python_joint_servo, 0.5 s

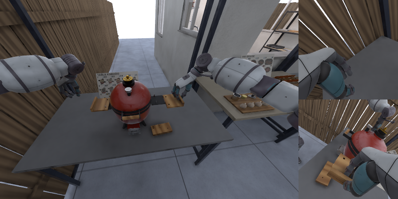R joints 102 35 -81 77 117 -79 -71, 754 -86 285, -1 0 -100, -35 94 0, 8, tips 21 44 153, 33 72 154, 8 72 154. L joints 108 75 -92 97 59 -105 124, 628 651 287, 2 -2 -100, 25 -97 2, 26, tips 22 -35 153, 33 -81 154, 9 -82 154. Torso joints 493. Base. Head 12 41. Camera 190 17 727, 74 15 -66, 20 -98 0
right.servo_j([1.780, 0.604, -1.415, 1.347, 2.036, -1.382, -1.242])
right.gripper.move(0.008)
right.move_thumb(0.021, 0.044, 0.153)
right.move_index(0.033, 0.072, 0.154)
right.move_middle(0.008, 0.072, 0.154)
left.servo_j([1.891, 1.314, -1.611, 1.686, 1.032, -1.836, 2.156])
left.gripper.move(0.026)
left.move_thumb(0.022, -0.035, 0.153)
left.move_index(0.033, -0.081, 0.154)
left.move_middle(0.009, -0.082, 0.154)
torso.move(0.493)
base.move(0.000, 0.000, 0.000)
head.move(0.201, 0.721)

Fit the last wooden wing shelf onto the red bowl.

right.servo_j([1.807, 0.374, -1.423, 1.085, 2.034, -1.407, -1.274])
right.gripper.move(0.000)
right.move_thumb(0.026, 0.076, 0.139)
right.move_index(0.030, 0.055, 0.147)
right.move_middle(0.008, 0.058, 0.147)
left.servo_j([1.893, 1.315, -1.610, 1.689, 1.032, -1.839, 2.157])
left.move_middle(0.009, -0.081, 0.154)
head.move(0.199, 0.721)
